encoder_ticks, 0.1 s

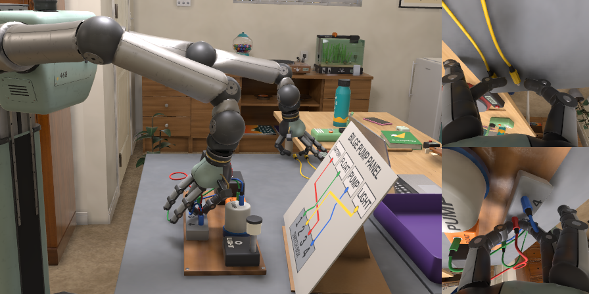R joints 102 19 -133 61 -67 48 -94, 596 -213 62, -30 19 -94, -71 -70 9, 5, tips 0 -12 143, 23 78 145, 0 11 146, -23 78 145. L joints 79 22 -58 5 -65 -37 58, 720 482 11, 13 23 -96, -99 4 -12, 26, tips 0 23 129, 23 -96 135, 0 -21 131, -23 -101 131. Torso joints 695. Base. Camera 953 -1317 551, -26 92 -28, 96 28 3
3208,2269,540,2737,1284,2593,983,5,0,-12,143,23,78,145,0,11,146,-23,78,145,2941,2300,1390,2110,1303,1626,2710,26,0,23,129,23,-96,135,0,-21,131,-23,-101,131,695,0,0,2048

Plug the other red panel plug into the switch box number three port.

3207,2270,541,2738,1285,2592,983,0,0,16,127,23,78,145,0,-34,113,-23,78,145,2927,2307,1427,2125,1318,1598,2693,27,0,23,129,23,-100,132,0,-21,130,-23,-103,129,694,0,0,2048
